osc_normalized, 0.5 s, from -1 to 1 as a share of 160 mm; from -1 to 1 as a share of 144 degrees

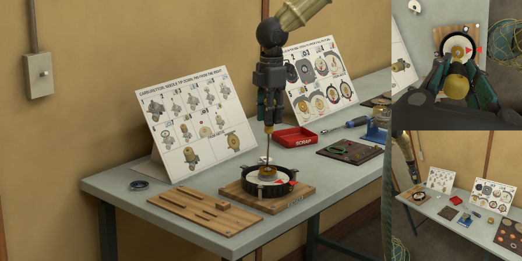R 619 -160 236, 1 -1 -100, -89 46 -1, 31. Camera -315 1297 809, 60 -73 -34, -77 -63 -1

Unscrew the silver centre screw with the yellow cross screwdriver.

[0.021, 0.016, 0.000, -0.002, 0.001, 0.417, 0.99]
